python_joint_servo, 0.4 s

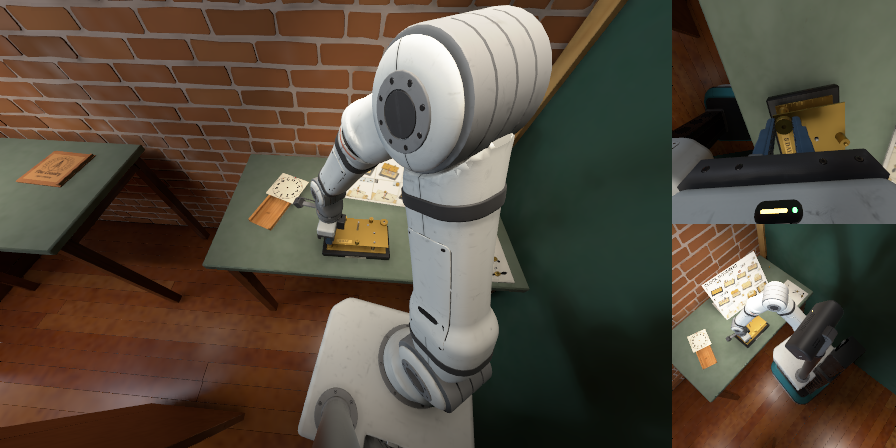R joints -46 22 129 0 29 131, 338 284 87, 0 0 -100, 100 8 0, 24. Torso joints 469. Base. Camera -8 169 708, 53 15 -83, 27 -96 0
arm.servo_j([-0.796, 0.385, 2.249, 0.005, 0.510, 2.284])
arm.gripper.move(0.024)
torso.move(0.469)
base.move(0.000, 0.000, 0.000)

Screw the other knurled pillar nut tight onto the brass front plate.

arm.servo_j([-0.797, 0.385, 2.249, 0.007, 0.508, 2.844])
arm.gripper.move(0.034)
